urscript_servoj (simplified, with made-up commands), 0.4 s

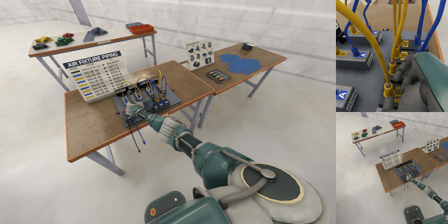R joints 52 -2 -50 33 -19 -71 148, 757 -110 920, 66 -1 -75, 2 -100 2, 16, tips 18 25 106, 17 70 107, 7 43 71, -10 40 62, -21 37 58. Torso joints 846. Base. Head -23 50. Camera 126 -31 1562, 58 -25 -77, -39 -92 0
servoj([0.9049, -0.0386, -0.8793, 0.5778, -0.3299, -1.2403, 2.5747])
rq_move(212)
set_thumb([0.018, 0.025, 0.106])
set_index([0.017, 0.070, 0.107])
set_middle([0.007, 0.043, 0.071])
set_ring([-0.010, 0.040, 0.062])
set_little([-0.021, 0.037, 0.058])
set_torso([0.846])
set_base([0.000, 0.000, 0.0000])
set_head([-0.3982, 0.8805])

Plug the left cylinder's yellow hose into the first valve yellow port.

servoj([0.7197, 0.1683, -0.8537, 1.1744, -0.3168, -1.5167, 2.4500])
rq_move(215)
set_thumb([0.017, 0.026, 0.106])
set_index([0.017, 0.068, 0.107])
set_middle([0.007, 0.043, 0.073])
set_ring([-0.010, 0.040, 0.065])
set_little([-0.020, 0.038, 0.059])
set_base([0.000, 0.000, 0.0008])
set_head([-0.3969, 0.8781])
